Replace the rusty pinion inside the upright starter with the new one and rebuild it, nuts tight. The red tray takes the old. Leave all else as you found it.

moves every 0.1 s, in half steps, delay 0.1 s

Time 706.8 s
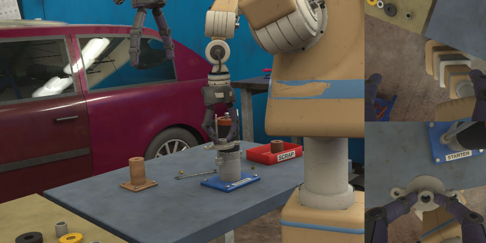C511 R523568554499600500589501546021t500482646i500519646e544470598 L485510481500600500544500590126t500575646i500426647e504437428

R509400533501484498500
R515420552501484498500
R519438572500482500500
R522466588500484500500
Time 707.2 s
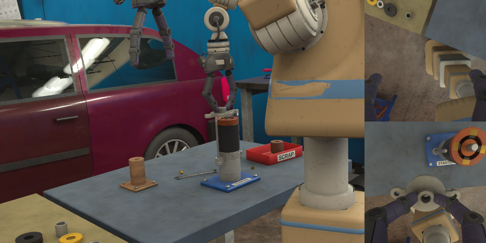C511 R526548565499600500582501557021t500482646i500519646e557459607 L485510481500600500544500590126t500575646i500426647e504437428

R525490598500486500500
R521508584501488498500
R516518561503492499500
R511524536502496501500
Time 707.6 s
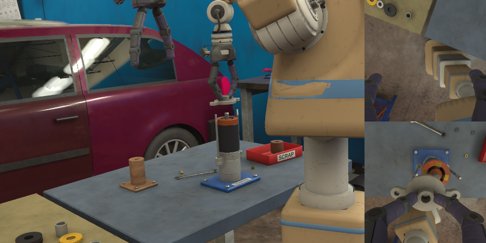C511 R529548581500600499577501564021t500482646i500519646e567461618 L485510482500600500544500590126t500575646i500426647e504437428

R505524515502498501500e501512509
R503514503e496504501
R503502499
R503498499500500500500
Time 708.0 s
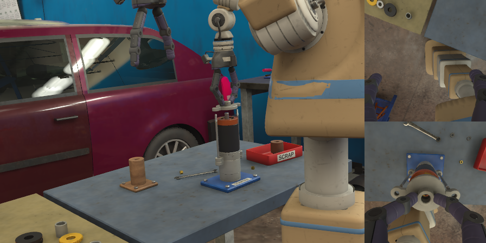C511 R530552585500600500576500565021t500482646i500519646e567463620 L485510481500600500544500590126t500575646i500426647e504437428

hold
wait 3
R501498496
hold
hold
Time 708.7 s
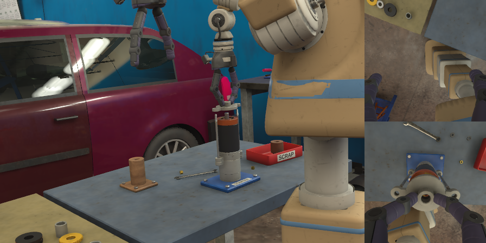C511 R530552585500600500576500565021t500482646i500519646e567463620 L485510481500600500544500590126t500575646i500426647e504437428

hold
R503498499
R503502499
R501504498500498500500
R501504498
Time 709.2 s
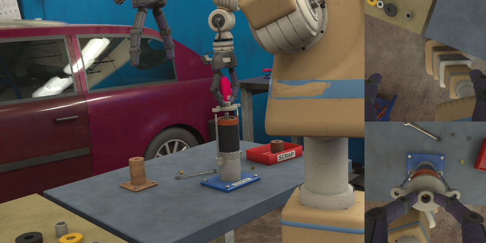C511 R530553585500600500576500565021t500482646i500519646e567464620 L485510481500600500544500590126t500575646i500426647e504437428

R503504499
R503504499
R503502499
R503502499
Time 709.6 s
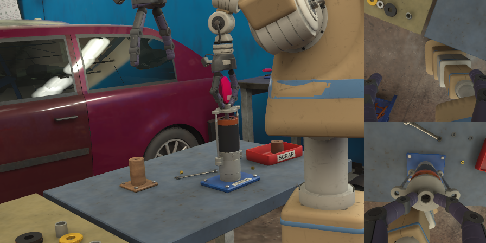C511 R530554585500600500575500566021t500482646i500519646e566464620 L485510481500600500544500590126t500575646i500426647e504437428

R503502499
hold
hold
hold
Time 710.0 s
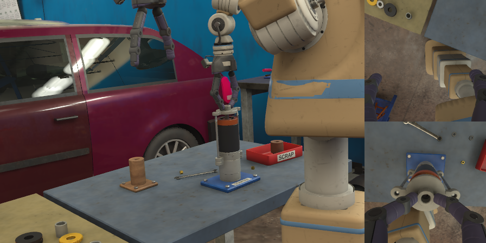C511 R530555585500600500575500566021t500482646i500519646e566465620 L485510481500600500544500590126t500575646i500426647e504437428

R503504499
R503510499
R503512499
R503512499
R503510499
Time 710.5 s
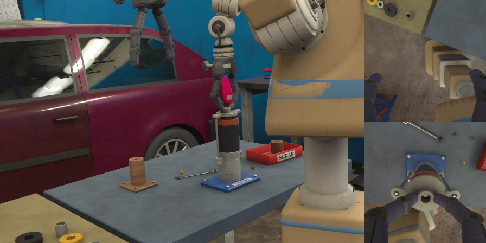C511 R530558585500600500575500566021t500482646i500519646e565467620 L485510481500600500544500590126t500575646i500426647e504437428

R503506499
R503502499
hold
hold
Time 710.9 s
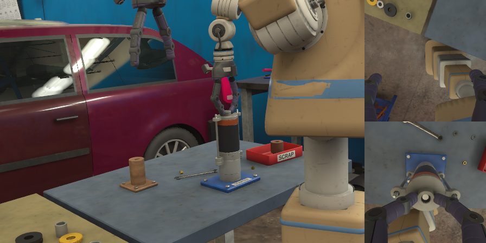C511 R530559585500600500575500566023t500481646i500520647e564468620 L485510481500600500544500590126t500575646i500426647e504437428

Rt500504499i500493498
Rt500501500i500499500
Rt500498500i500502500
Rt500496500i500504500
Rt500494500i500506500
Rt500495500
Ri500502500
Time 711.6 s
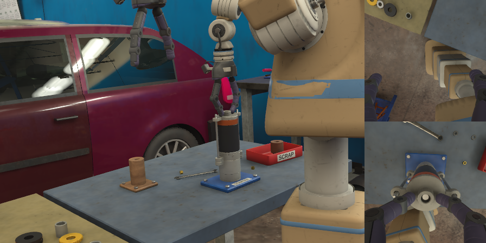C511 R530559585500600500575500566033t500475646i500525647e564468620 L485510481500600500544500590126t500575646i500426647e504437428

hold
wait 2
R503488499
R503476499
R503470499
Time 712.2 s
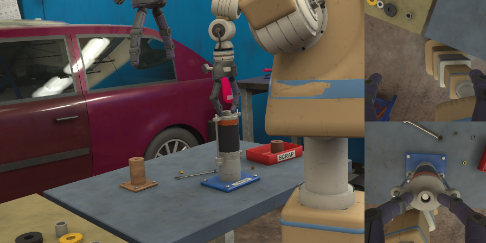C511 R530558585500600500575500566034t500474646i500525647e565466620 L485510481500600500544500590126t500575646i500426647e504437428

R503474499
R503482499
hold
hold
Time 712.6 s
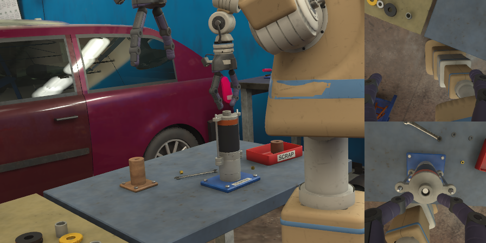C511 R530554585500600500575500566034t500474646i500525647e566464620 L485510481500600500544500590126t500575646i500426647e504437428

hold
Rt500498501i500502501
Rt500486503i500514503
Rt500469504i500531504
Rt500462501i500541500
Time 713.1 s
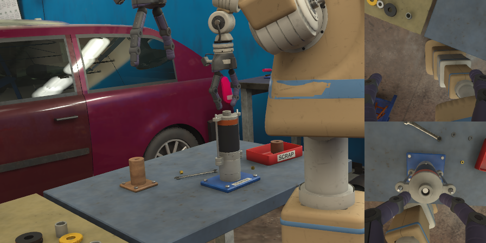C511 R530554585500600500575500566063t500459650i500539650e566464620 L485510481500600500544500590126t500575646i500426647e504437428

Rt500469497i500535496
Rt500480495
Rt500489496
hold
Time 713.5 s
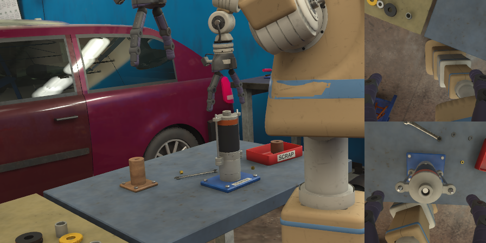C511 R530554585500600500575500566126t500426646i500573647e566464620 L485510481500600500544500590126t500575646i500426647e504437428

Rt500499500
R501494503500504500500t500511501i500490500
R500482513500510500500t500514500i500488500
R500474530500518500500i500488500
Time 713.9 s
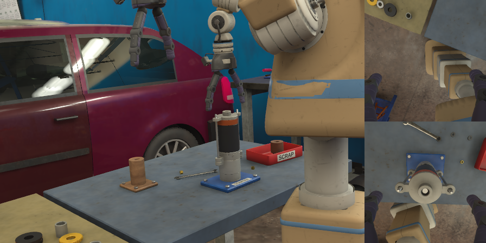C511 R530552587500600500579500562110t500436646i500563647e567464620 L485510481500600500544500590126t500575646i500426647e504437428

R500476555500528500500t500508499i500489499e533492516
R499488574500536500500t500506500i500489500e537490515
R498506578502538501500t500506500i500488500e528500516
R497526567502536501500t500506500i500487498e513518517
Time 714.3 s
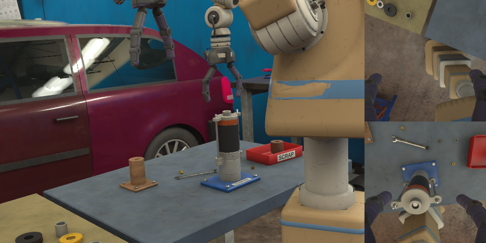C511 R529551600500600500591500542091t500444646i500552647e575463624 L485510481500600500544500590126t500575646i500426647e505437428

R498548552502536501500t500507500i500488494
R498566542502536501500t500508500i500487488
R501578534502538501500t500508500i500488486
R500582530501538503500t500508496i500489490
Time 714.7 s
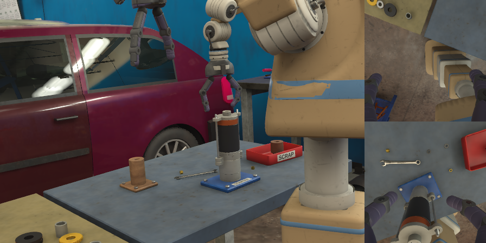C511 R529564610500600500599500516064t500453646i500534635e574472628 L485510482500600500544500590126t500575646i500426647e505437428

R501584528499536502500t500508492i500490495
R501582528500536500500t500509490i500490499
R500584530502538501500t500512488i500495500
R500586530502538501500t500510492i500496500
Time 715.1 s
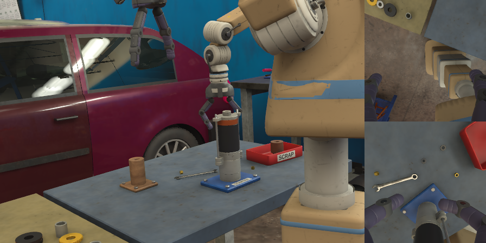C511 R528586618501600500599499484038t500468633i500523631e572484631 L485510482500600500544500590126t500575646i500426647e505437428

R499584527501536503500t500508495
R499580527501534503500t500505499
R500576523501532503500t500505499
R500566519501526503500t500505500
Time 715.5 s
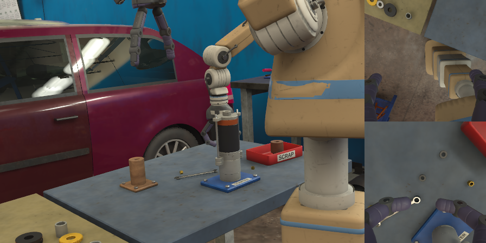C511 R528604624500600500592500460030t500475630i500521631e570497631 L485510482500600500544500590126t500575646i500426647e505437427

R500550511502516501500t500505499i500497499
R501530504502508501500t500501500i500499500
Rt500500499i500497499
R503500499t500500501i500501500
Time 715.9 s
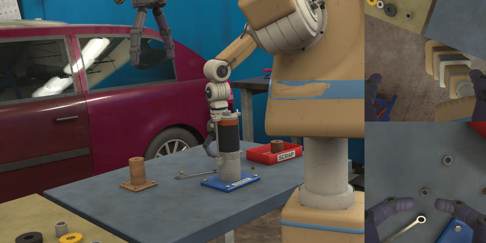C511 R528610625500600500589500455025t500478630i500519630e568503630 L485510482500600500544500590126t500575646i500426647e505437428

Rt500501500
hold
R501500496
R501506496
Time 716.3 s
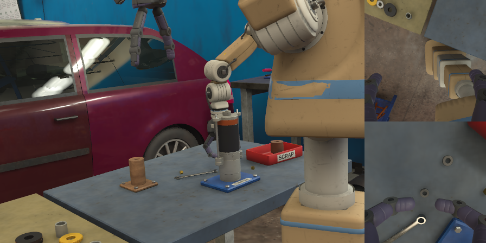C511 R528610625500600501590500455026t500478630i500521630e568503630 L485510482500600500544500590126t500575646i500426647e505437428

R501514496
R501518498
R503520499
R503516499
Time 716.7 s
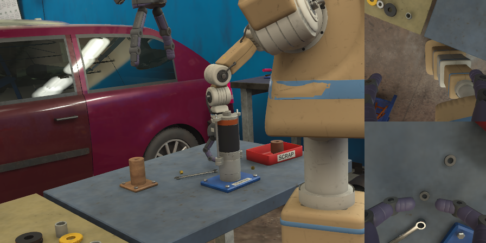C511 R528615625500600501590500455026t500478630i500521630e567506629 L485510482500600500544500590126t500575646i500426647e505437428

R503510499
hold
hold
hold
R501502498
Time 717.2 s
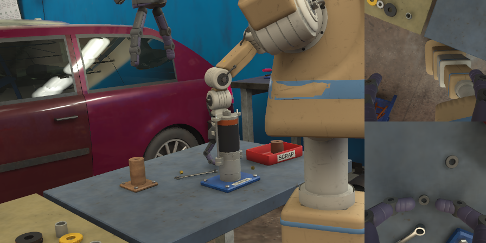C511 R528616625500600501590500455026t500478630i500521630e567507629 L485510482500600500544500590126t500575646i500426647e505437428

R499506496
R501506496
R501504498
hold
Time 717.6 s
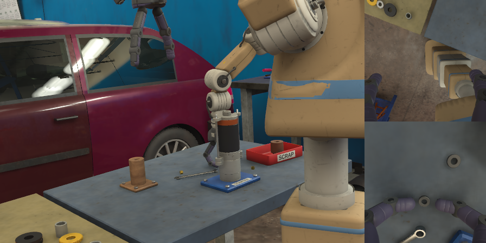C511 R528617625500600501590500455025t500479630i500521630e566508629 L485510482500600500544500590126t500575646i500426647e505437428

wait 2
Rt500505501i500496501
hold
Ri500496501
Rt500503500i500495500
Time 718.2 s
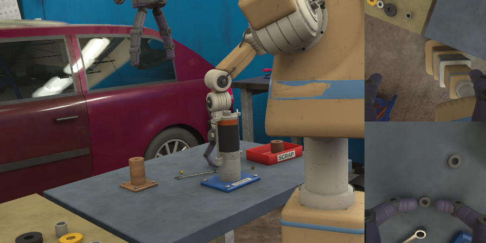C511 R528617625500600501590500455017t500483630i500517630e566508628 L485510481500600500544500590126t500575646i500426647e505437428

Ri500495500
Rt500503500i500495500
Rt500503500i500496500
Rt500499500i500499500
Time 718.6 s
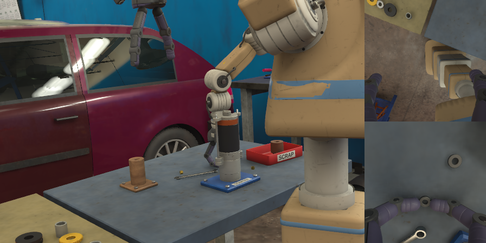C511 R528617625500600501590500456011t500486630i500513630e566508628 L485510481500600500544500590126t500575646i500426647e505437428

Rt500500499i500497498
Rt500501498i500496497
R503498499t500503499i500495498
Ri500496499
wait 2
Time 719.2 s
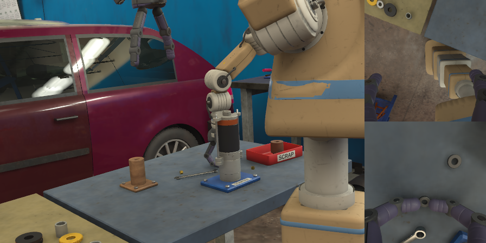C511 R528617625500600501590500456010t500486629i500512630e567508629 L485510481500600500544500590126t500575646i500426647e505437428

hold
R503500499
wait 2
R503492499
R503486499
R501476498e511498506
R501464498
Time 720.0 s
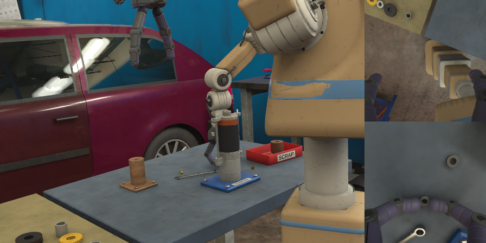C511 R528614625500600501590500455009t500486630i500512630e568508629 L485510482500600500544500590126t500575646i500426647e505437428

R503456497500502500500
R502452494
R505448491500504500500
R505440487500508500500t500503499i500495498
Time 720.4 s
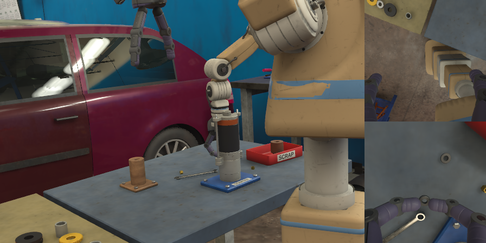C511 R528605624500600501589501454009t500486630i500512630e571502632 L485510482500600500544500590126t500575646i500426647e505437428

R507424481498510499500
R509410476498514499500
R509400474501516498500e513440505
R510398472501516498500e509438499
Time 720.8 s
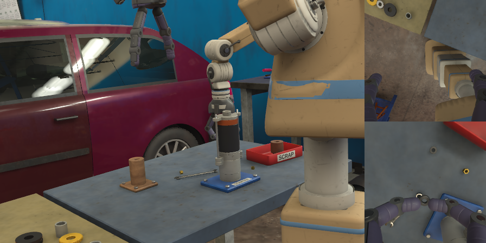C511 R529588620499600500584501446009t500486630i500512630e575492634 L485510482500600500544500590126t500575646i500426647e505437428

R510396472499516497500e508436494
R510398472499516497500e507426487
R513398471499516497500e510424484
R512402466498516499500e510422478
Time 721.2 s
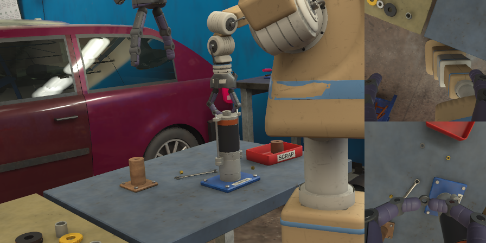C511 R531566614499600500577501436009t500486630i500512630e578477632 L485510482500600500544500590126t500575646i500426647e505437428

R518418449501516498500e504434476
R525442430501516498500e498448476
R529466417499516497500e490456473
R529488417498514499500
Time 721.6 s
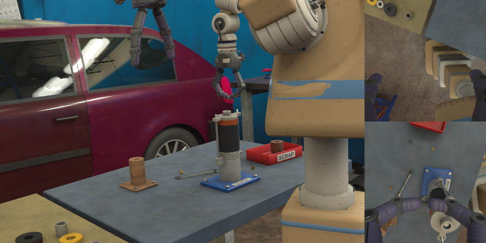C511 R537553598499600501568501426009t500486630i500512630e579464627 L485510481500600500544500590126t500575646i500426647e505437428

R521506442498510499500
R511516468
R507514486
R504504495498500499500
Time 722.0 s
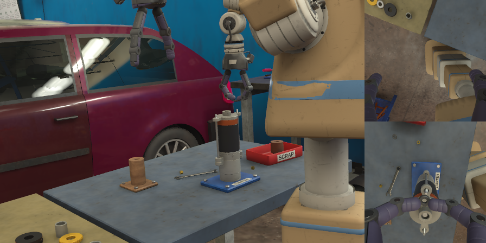C511 R539556592500600501565501424009t500486630i500512630e576464625 L485510481500600500544500590126t500575646i500426647e505437428

hold
hold
R501504496
R501512496
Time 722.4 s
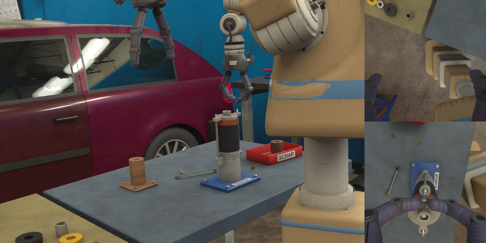C511 R539557592500600500565500424009t500486630i500512630e576465625 L485510481500600500544500590126t500575646i500426647e505437428

R501514496
R501514498
R503510499
R503506499
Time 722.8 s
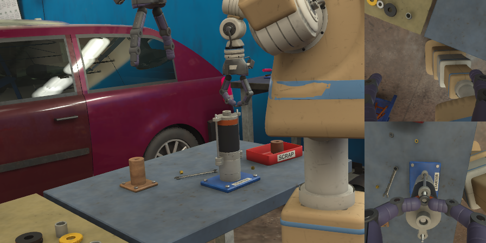C511 R539560592500600500565500424009t500486630i500512630e574467626 L485510481500600500544500590126t500575646i500426647e505437428

R501502498
hold
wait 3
R503498499
R503500499
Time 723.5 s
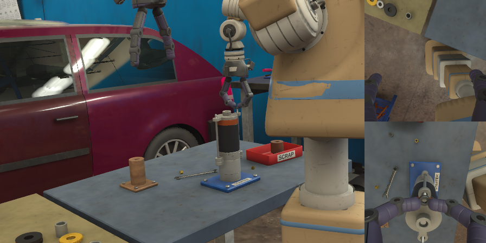C511 R539560592500600500565500424009t500486630i500512630e574467626 L485510481500600500544500590126t500575646i500426647e505437428

R503502499
R503502499
R503502499
R503504499
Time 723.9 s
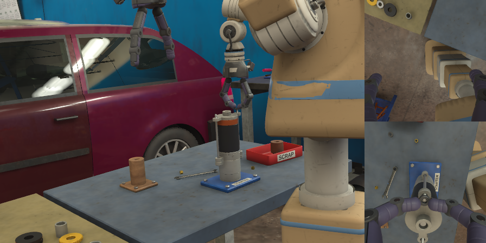C511 R539561592500600500565500424009t500486630i500512630e573468626 L485510481500600500544500590126t500575646i500426647e505437428

R503506499
R503506499
R501506498
R501504498
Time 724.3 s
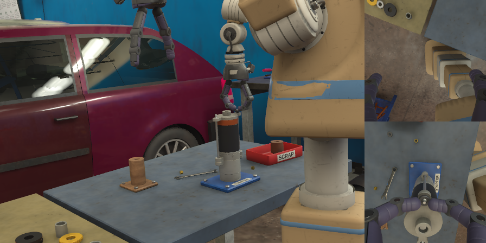C511 R539563592500600500565500424009t500486630i500512630e573469626 L485510481500600500544500590126t500575646i500426647e505437428

hold
R503498499
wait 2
Rt500502499i500498499
Rt500501500i500499500
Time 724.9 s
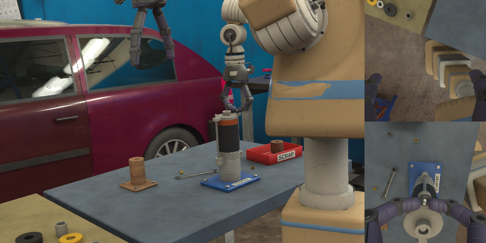C511 R539563592500600500565500424009t500486630i500512630e573469626 L485510481500600500544500590126t500575646i500426647e505437428

Rt500498500i500502500
Rt500495500i500505500
Rt500492500i500509500
Rt500494500
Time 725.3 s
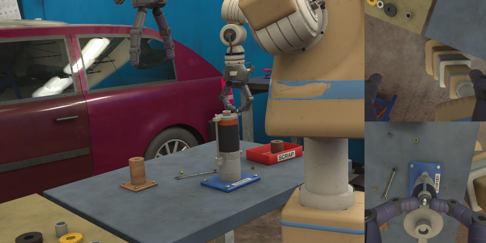C511 R539563592500600500565500424018t500481630i500516630e573469626 L485510481500600500544500590126t500575646i500426647e505437428

Rt500497500
hold
hold
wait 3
R503482499
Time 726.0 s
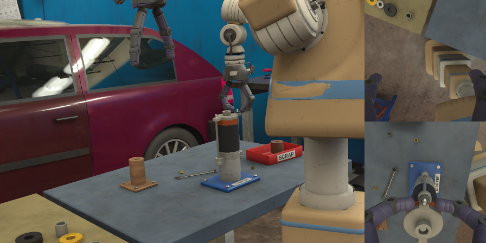C511 R539563592500600500565500424026t500478630i500521631e573469626 L485510481500600500544500590126t500575646i500426647e505437428

R503466503
R504454525
R504454548
R506488568e540502519
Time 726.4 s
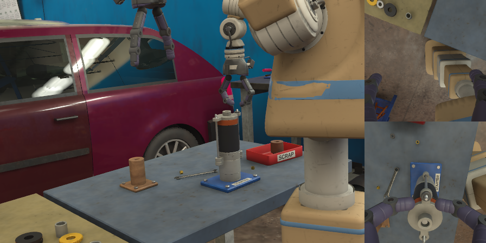C511 R539556596500600500565500424026t500478630i500521631e579466628 L485510481500600500544500590126t500575646i500426647e505437428

R507532577
R504566572
R505582557
R505590551
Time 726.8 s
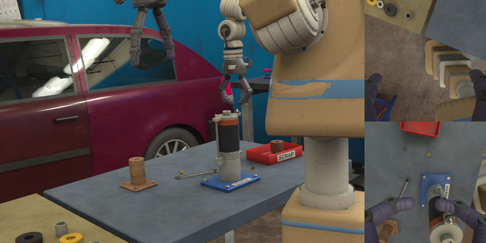C511 R540565611500600499565499424026t500478630i500521631e584474633 L485510482500600500544500590126t500575646i500426647e504437428

R504588548e502566520
R504588548e502576518
R505590546e502570513
R506592549e501570509
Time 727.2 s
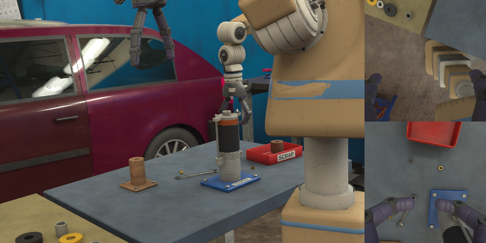C511 R541584622501600499565499424026t500478630i500521631e584489637 L485510482500600500544500590126t500575646i500426647e505437428

R505588546e496564505
R504582542e492554499
R502568530e489544496
R502550518e491540497
